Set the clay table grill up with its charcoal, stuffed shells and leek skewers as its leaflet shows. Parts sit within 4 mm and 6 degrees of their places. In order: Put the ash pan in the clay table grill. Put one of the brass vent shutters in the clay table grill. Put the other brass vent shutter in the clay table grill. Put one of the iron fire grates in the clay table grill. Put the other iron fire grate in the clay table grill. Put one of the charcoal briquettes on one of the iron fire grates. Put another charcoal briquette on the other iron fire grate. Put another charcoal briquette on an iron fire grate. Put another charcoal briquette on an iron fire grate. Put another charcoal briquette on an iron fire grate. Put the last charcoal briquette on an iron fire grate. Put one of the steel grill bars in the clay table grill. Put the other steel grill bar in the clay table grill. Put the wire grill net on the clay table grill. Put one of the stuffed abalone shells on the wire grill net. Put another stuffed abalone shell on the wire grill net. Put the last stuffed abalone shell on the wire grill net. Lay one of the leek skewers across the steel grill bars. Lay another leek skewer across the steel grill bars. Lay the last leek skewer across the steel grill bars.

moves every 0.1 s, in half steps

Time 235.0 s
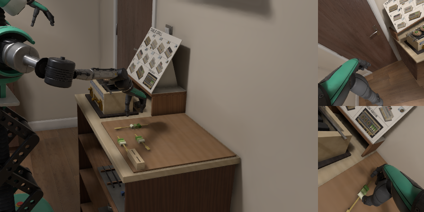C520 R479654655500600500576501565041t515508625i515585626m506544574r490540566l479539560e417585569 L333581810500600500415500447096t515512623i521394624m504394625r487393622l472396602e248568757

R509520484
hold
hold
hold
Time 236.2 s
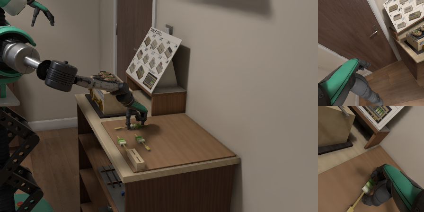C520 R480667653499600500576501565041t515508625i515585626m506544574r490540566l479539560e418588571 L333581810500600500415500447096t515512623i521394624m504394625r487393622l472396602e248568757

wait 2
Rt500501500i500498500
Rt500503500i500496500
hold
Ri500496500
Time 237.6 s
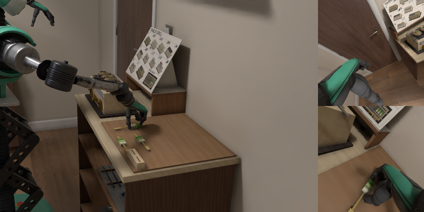C520 R479667653499600500576501565032t515513625i515576625m506544571r490540563l479539558e418588571 L333581810500600500415500447096t515512623i521394624m504394625r487393622l472396602e248568757

R498480501t500510499i500490499m500500497r500500497
R495456509m500500497r500500497l501501498
R490432519m500500497r500500497l500500498
R481414538
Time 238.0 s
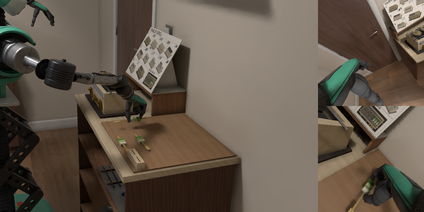C520 R478657655500600500576501565031t515513624i515576626m506544568r490540560l479540555e417587570 L333581810500600500415500447096t515512623i521394624m504394625r487393622l472396602e248568757

R469410558t501509499m500500497r500501497l500500498
R458416579e523484530
R453428592m501500497l500501498e530488544
R450438602r499501498l500501498e536490559
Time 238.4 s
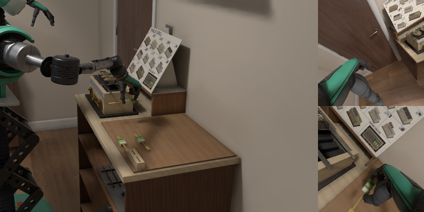C520 R470641671500600500576501565031t515513624i515576626m507544565r490541558l479540553e421584574 L333580810500600500415500447096t515512623i521394624m504394625r487393622l472396602e248568757

R447448605m500501498e539494571
R444452608e539490577
R443460609r500502499l500501499e537492587
R443466611e533492592
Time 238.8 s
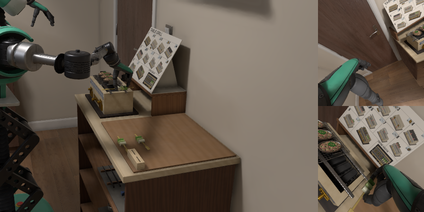C520 R459632693500600499576501565032t515513624i515576626m506545563r490543556l478541551e428582589 L333581810500600500415500447096t515512623i521394624m504394625r487393622l472396602e248568757

R444472613e527492599
R444490607e519498602
R449500598e511502592
R463512573e505504571
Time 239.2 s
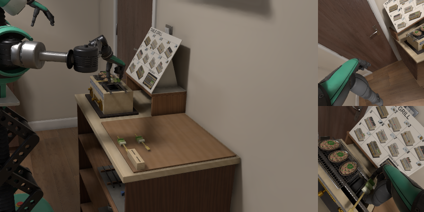C520 R448631713499600499576501565032t515513624i515576626m506545563r490543556l478542551e432581609 L333581810500600500415500447096t515512623i521394624m504394625r487393622l472396602e248568757

R476516546
R489510520
R496504506
hold
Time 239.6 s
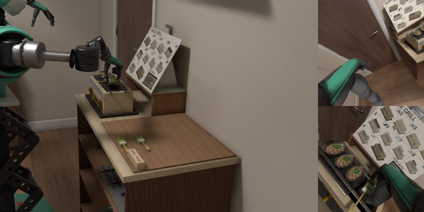C520 R446633718500600499576501565032t515513624i515576626m506545563r490543556l478542551e433582616 L333581810500600500415500447096t515512623i521394624m504394625r487393622l472396602e248568757

hold
hold
R502504499
R502510499503500501500
R504518499503502501500
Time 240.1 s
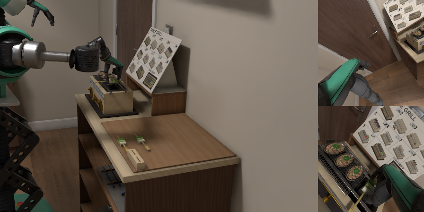C520 R446634718499600500576501565032t515513624i515576626m506545563r490543556l478542551e433583615 L333581810500600500415500447096t515512623i521394624m504394625r487393622l472396602e248568757

R504522499
R502522499502502499500
R500518500t500509499
R500512500
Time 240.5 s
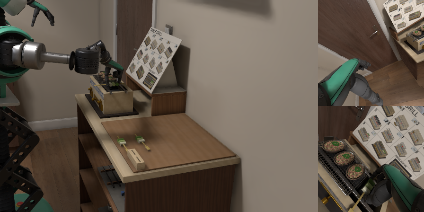C520 R447638718499600501577500564032t515513624i515576626m506545563r490543556l478542551e432585615 L333581810500600500415500447096t515512623i521394624m504394625r487393622l472396602e248568757

R500508500
hold
hold
Rt500507500i501493499
Rt500502500i500498500
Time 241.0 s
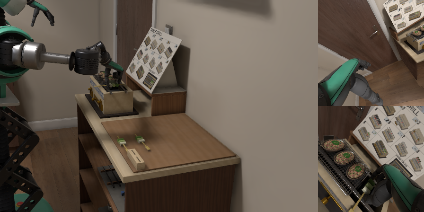C520 R447638718499600501577500564032t514513624i515576626m506545563r490543556l478542551e432585615 L333581810500600500415500447096t515512623i521394624m504394625r487393622l472396602e248568757

Rt500499500i500501500
Rt500498500i500501500
Rt500497500i500501500
R499502498t500497500i500502500
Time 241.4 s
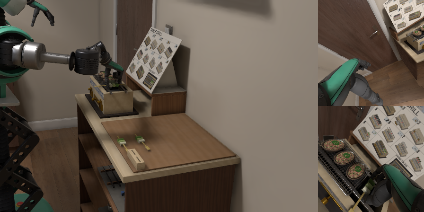C520 R447638718499600501577500564034t514512624i514578626m506545563r490543556l478542551e432585615 L333581810500600500415500447096t515512623i521394624m504394625r487393622l472396602e248568757

Rt500496500i500503500
Rt500496500i500503500
Rt500495500i500504500
hold
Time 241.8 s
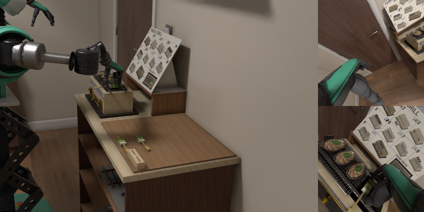C520 R447638718499600501577500564038t514508624i515579626m506545563r490543556l478542551e432585615 L333581810500600500415500447096t515512623i521394624m504394625r487393622l472396602e248568757

hold
R500494500i500504500
R502484495500496500500
R506468478500488500500t500502500i500504500m500500501
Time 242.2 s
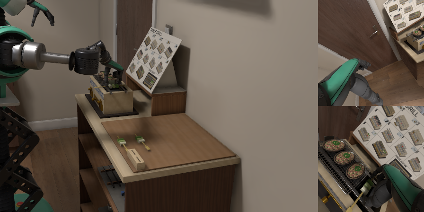C520 R447637717499600501576500565043t514506624i515583626m506545563r490543556l478542551e432585614 L333581810500600500415500447096t515512623i521394624m504394625r487393622l472396602e248568757

R509460453500478500500t500504500i500501500m500499505r500499502l500499501
R515466419500466500500t500505500m500500506r500498506l501498505
R521482390498456501500i500499500m500500506r500498504l500499504e479486377
R523498374498450501500m500500506r500499506l500500504
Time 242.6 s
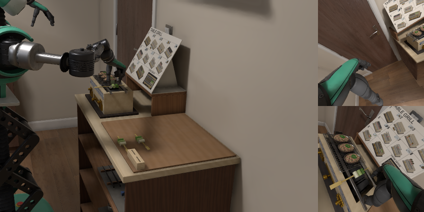C520 R450631700499600500558500582038t514511624i515583626m506544570r490541560l478540555e431582597 L333581810500600500415500447096t515512623i521394624m504394625r487393622l472396602e248568757

R524510372501448502500t501501500r500499505l501499504
R524520372501446502500r500499505l501499504
R526524371500446500500m500500501r500500502
R526528371498446501500r500500501
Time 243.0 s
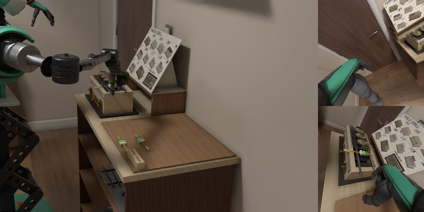C520 R454635678499600500529500596037t515511624i515583626m506544573r490540566l479539559e421583575 L333581810500600500415500447096t515512623i521394624m504394625r487393622l472396602e248568757

R524530372498448501500
R525532374499448503500m500500501
R525534374501446502500
R525538374501446502500
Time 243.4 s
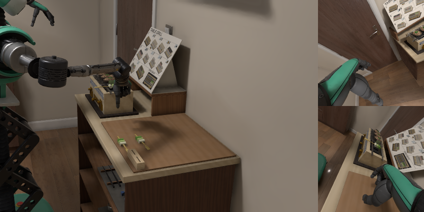C520 R459641653499600500493500600037t515511624i515583626m506544574r490540566l479539559e413583564 L333581810500600500415500447096t515512623i521394624m504394625r487393622l472396602e248568757

R525540374500446500500
R523542374498448501500
R522542377498448501500
R521546382498448501500
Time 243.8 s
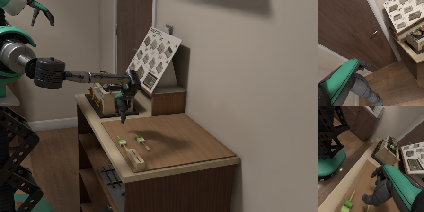C520 R464649628499600500459500591037t515511624i515583626m506544574r490540566l479539559e410584562 L333581810500600500415500447096t515512623i521394624m504394625r487393622l472396602e248568757

R521544390498452501500
R516536416498462501500e515506516
R510526444496474501500
R507512474
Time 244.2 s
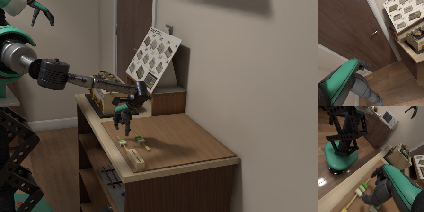C520 R468656610499600500435500576037t515511624i515583626m506544574r490540566l479539559e413585564 L333581810500600500415500447096t515512623i521394624m504394625r487393622l472396602e248569758

hold
hold
R499500498
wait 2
R498512501t500497500i501502500
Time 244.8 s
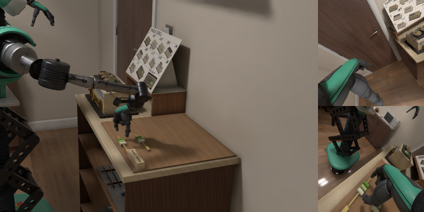C520 R468656609499600499435500576037t515511624i515583626m506544574r490540566l479539559e413585565 L333581810500600500415500447096t515512623i521394624m504394625r487393622l472396602e248569758

R498524501
R498540501i500502500
R500548500
R500542500
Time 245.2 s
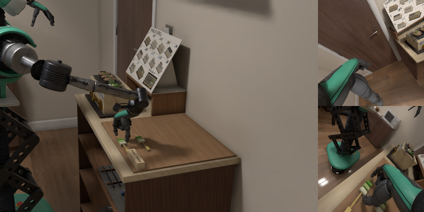C520 R467663610499600499435500576040t515509624i515585626m506544574r490540566l479539559e414587566 L333581810500600500415500447096t515512623i521394624m504394625r487393622l472396602e248569758

R500526500499500498500
R500510500
R498504501
hold
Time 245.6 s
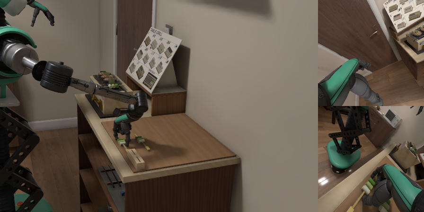C520 R467667609499600498435501576040t515509624i515585626m506544574r490540566l479539559e415588567 L333581810500600500415500447096t515512623i521394624m504394625r487393622l472396602e248569758

hold
hold
Rt500506500i500496500
hold
Ri500496500
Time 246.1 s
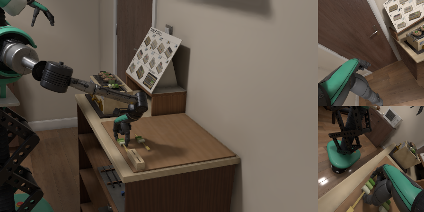C520 R467667610499600498435501576034t515513624i515581626m506544574r490540566l479539559e415588567 L333581810500600500415500447096t515512623i521394624m504394625r487393622l472396602e248569758

Rt500504500i500495500
Ri500495500
Rt500499500i500499500
Rt500504500i500496500m500500499r500500499
Rt501508499i501492499m500500497r500500497l500500497
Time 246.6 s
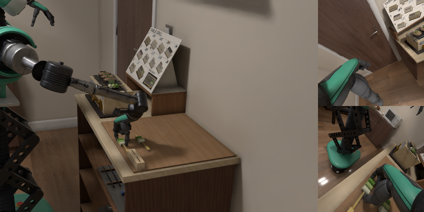C520 R467667610499600498435501576032t515514624i515579626m506544574r490540565l479539559e415588567 L333581810500600500415500447096t515512623i521394624m504394625r487393622l472396602e248569758

R500496500t501509499l501500497
R500490500t501510499i501491499m500500497r500500497
R498476512500504500500m500500497r500500497l501501498
R495460530500514500500m500500497l500500498
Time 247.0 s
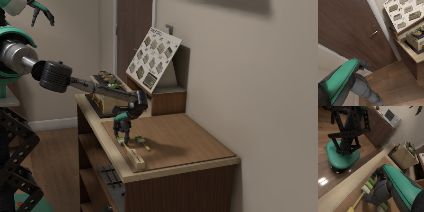C520 R467664611499600498436501577030t515515624i515578626m506544570r490540561l479540555e414588566 L333581810500600500415500447096t515512623i521394624m504394625r487393622l472396602e248569758

R490446556502526499500m500500497r500500497l500500498
R485440581502538499500m500500497r500500497l500500498
R482440600503548501500
R482444611501552502500m500500497r500501498l500501498
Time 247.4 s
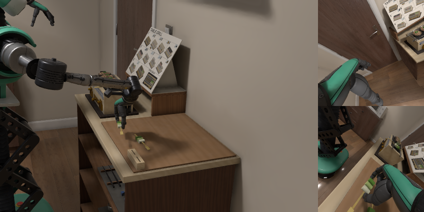C520 R464654625499600499455501590030t515515624i515578626m506544567r490540559l479540553e411585562 L333581810500600500415500447096t515512623i521394624m504394625r487393622l472396602e248569758

R481446613501552502500
R480450616502552499500m500500497r500501498
R480450616502552499500
R479454618502552499500m500501499r499501499l500501499e518492519
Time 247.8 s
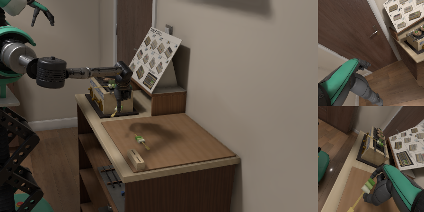C520 R460643650498600499494501600030t515515624i515578626m506544563r490541557l478541552e412583563 L333581810500600500415500447096t515512623i521394624m504394625r487393622l472396602e248569758

R479456618502552499500e526492528
R479458620502552499500e536494542
R477464619500554500500r500502499e544498556
R478464623500554500500
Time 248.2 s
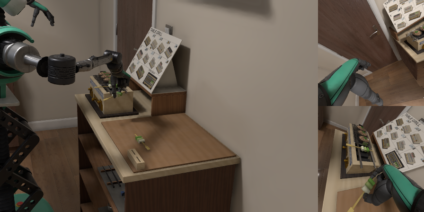C520 R456635674498600499530501595031t515515624i515578625m506545563r490543556l478542551e419582571 L333581810500600500415500447096t515512623i521394624m504394625r487393622l472396602e248568757

R480468622499554498500
R480476622499552498500
R479486620501552497500
R480496616502550499500e539496618
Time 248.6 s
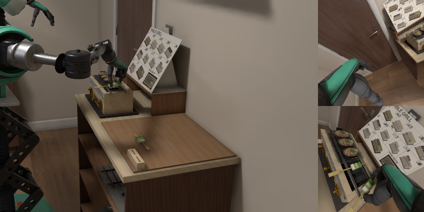C520 R451630698499600500561501579031t515515624i515578625m506545563r490543556l478542551e429582590 L333581810500600500415500447096t515512623i521394624m504394625r487393622l472396602e248568757

R484506595502544499500
R489512565499532498500
R494512535499520498500
R497508514
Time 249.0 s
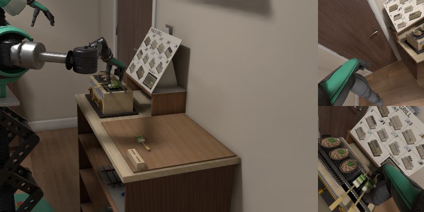C520 R449632710499600500576501565031t515515624i515578625m506545563r490543556l478542551e432582607 L333581810500600500415500447096t515512623i521394624m504394625r487393622l472396602e248568757

hold
hold
hold
R502504499500502500500
R502510499
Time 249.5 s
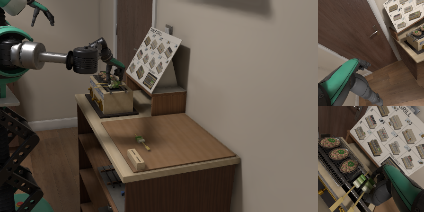C520 R449633710499600500576500565031t515515624i515578625m506545563r490543556l478542551e432583608 L333581810500600500415500447096t515512623i521394624m504394625r487393622l472396602e248568757

R501518497499504503500
R499522498
R500520500
R500516500
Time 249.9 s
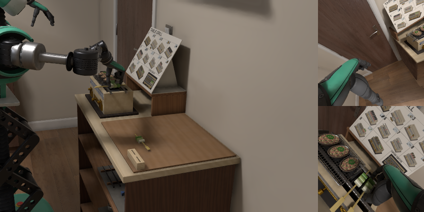C520 R449637710498600500577502563031t515515624i515578625m506545563r490543556l478542551e432584608 L333581810500600500415500447096t515512623i521394624m504394625r487393622l472396602e248568757

R500510500
R499508498
hold
hold
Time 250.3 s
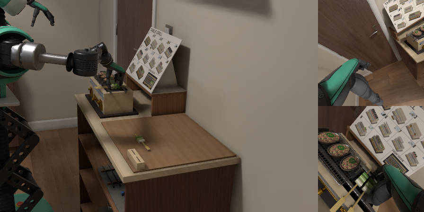C520 R449639710498600500577502563031t515515624i515578626m506545563r490543556l478542551e432585608 L333581810500600500415500447096t515512623i521394624m504394625r487393622l472396602e248568757

R500500500
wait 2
Rt500505500i500495500
Rt500501500i500500501
Rt500499500i500501500
Rt500498500i500502500
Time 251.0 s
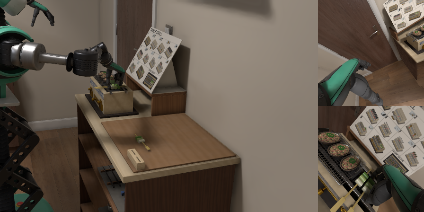C520 R449638710498600500577502563033t515514624i515579626m506545563r490543556l478542551e432585608 L333581810500600500415500447096t515512623i521394624m504394625r487393622l472396602e248568757

Rt500498500
Rt500497500i500503500
Ri500504500
hold
Ri500505500
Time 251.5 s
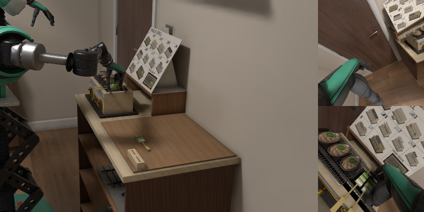C520 R449638710498600500577502563036t515511624i515580626m506545563r490543556l478542551e432585608 L333581810500600500415500447096t515512623i521394624m504394625r487393622l472396602e248568757

Ri500505499
R502496499i500505499
R502488499
R506474487500492500500i500504500
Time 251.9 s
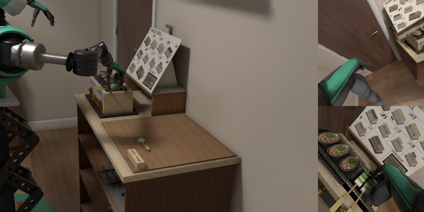C520 R449638710498600500577502563039t515511624i515584625m506545563r490543556l478542551e432585608 L333581810500600500415500447096t515512623i521394624m504394625r487393622l472396602e248568757

R513462467500482500500i500499501m500499505r500498504l500498504
R526462436500466500500t500501500i500497501m500500506l500499503
R537476405500452500500i500497500m500500506r500498507l501498506e476486398
R546496383500444500500m500500506r500500504e465492385
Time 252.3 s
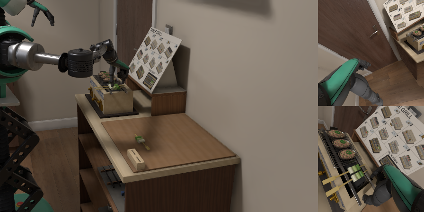C520 R455631696499600499559502581037t515511624i515582625m506545570r490541562l478539556e430582595 L333581810500600500415500447096t515512623i521394624m504394625r487393622l472396602e248568757

R549510375500440500500m500499505r500500504l500500503
R548522373501440502500l500500502
R552526376501440502500r500500502
R550532377501440502500
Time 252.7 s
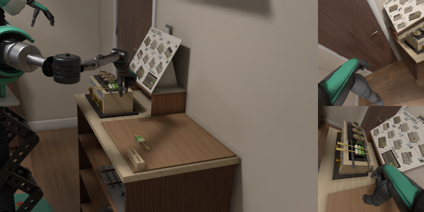C520 R465635671499600499521502598036t515512624i515582625m506544574r490541565l478539559e422583576 L333581810500600500415500447096t515512623i521394624m504394625r487393622l472396602e248568757

R550536377500440500500r500499501l501500501
R548538377500440500500r500499501
R548540377500438500500
R547544380500438500500
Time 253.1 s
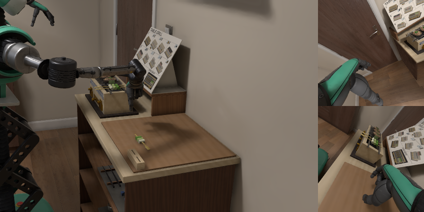C520 R474643647499600499480501598036t515512624i515582625m506544574r490540566l479539560e419585572 L333580810500600500415500447096t515512623i521394624m504394625r487393622l472396602e248568757

R547548380500438500500e518514529
R546550384498440501500e528514547
R546550389498442501500e532518563
R536544408498450501500e532520569
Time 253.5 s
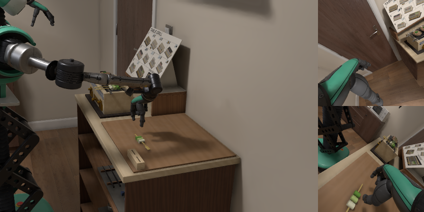C520 R484653624499600500444499583036t515512624i515582625m506544574r490540566l479539560e423589579 L333581810500600500415500447096t515512623i521394624m504394625r487393622l472396602e248568757

R525536434497464499500
R515520462496478500500
hold
hold
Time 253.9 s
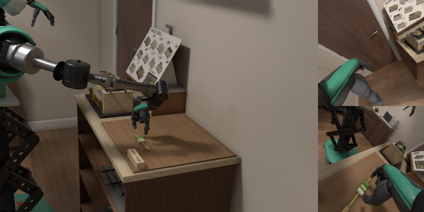C520 R486656617499600499433500574036t515512624i515582625m506544574r490540566l479539560e427591588 L333581810500600500415500447096t515512623i521394624m504394625r487393622l472396602e248568757

R500500500
hold
R500502500500500500500t500497500i500503500
R500506500
R500514500500498500500t500497500
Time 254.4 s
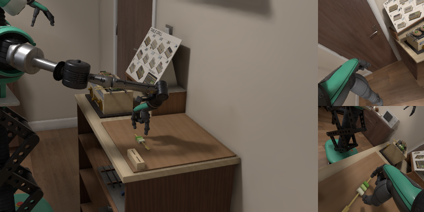C520 R486657617499600499433500574039t515510625i515585625m506544574r490540566l479539560e427591589 L333581810500600500415500447096t515512623i521394624m504394625r487393622l472396602e248568757

R500528500
R500538500500498500500
R500540500
R501536502
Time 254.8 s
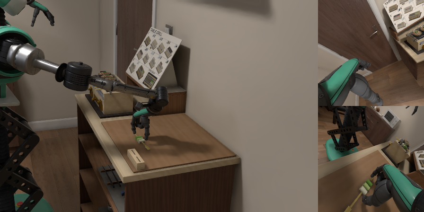C520 R486663617499600499432500574040t515509624i515585625m506544574r490540566l479539560e428595592 L333581810500600500415500447096t515512623i521394624m504394625r487393622l472396602e248568757

R500526500
R500516500
hold
hold
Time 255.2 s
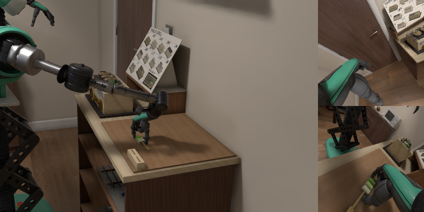C520 R486667617499600499432500574040t515509624i515585625m506544574r490540566l479539560e428596595 L333581810500600500415500447096t515512623i521394624m504394625r487393622l472396602e248568757

hold
Rt500503500i500497500
Rt500505500i500495500
Ri500495500
Rt500504500i500495500
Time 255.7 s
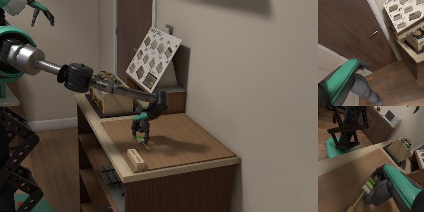C520 R486667617499600499432500574034t515513625i515580625m506544574r490540566l479539560e428596595 L333581810500600500415500447096t515512623i521394624m504394625r487393622l472396602e248568757

Rt500503500i500495500
Rt500503500i500495500
Ri500497500
Rt501507499i501493499m500500497r500500498l500500498
Rt501508499r500500497l500500497
R500494500t501510499i501491499m500500497r500500497
